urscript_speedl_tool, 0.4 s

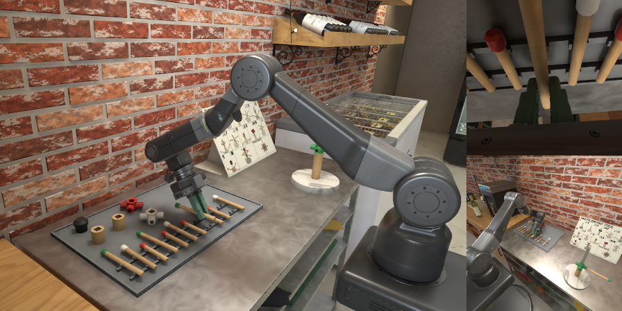R -66 525 889, 45 83 -33, 59 0 81, 11. Base. Camera 577, 2 35 94, 100 -5 0

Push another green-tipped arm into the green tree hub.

speedl(in_tool([-0.017, -0.001, -0.025, 0.00, 0.00, 0.00]), a=5)
rq_move(255)
set_base([0.000, 0.000, 0.000])
